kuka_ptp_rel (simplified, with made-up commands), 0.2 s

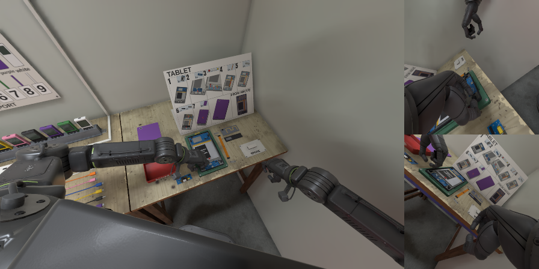R joints 12 60 -45 126 32 -49 26, 397 -176 63, 4 3 -100, 83 56 5, 3, tips 14 28 90, 15 51 92, 5 36 62, -8 34 56, -18 32 50. L joints 36 52 -75 117 46 -39 13, 377 85 32, -5 -10 -99, -57 82 -5, 3, tips 15 -27 90, 15 -50 91, 5 -36 62, -8 -34 55, -18 -33 49. Torso joints 781. Base. Head 13 54. Camera 124 16 641, 57 13 -81, 22 -97 0

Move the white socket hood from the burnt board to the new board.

R: PTP_REL {A1 0.07, A2 -0.04, A3 -0.03, A4 -0.11, A5 0.10, A6 0.03, A7 -0.08}
R: GRIP(3.1)
L: PTP_REL {A1 -5.75, A2 6.18, A3 1.07, A4 5.32, A5 -8.68, A6 1.78, A7 3.33}
L: GRIP(3.1)
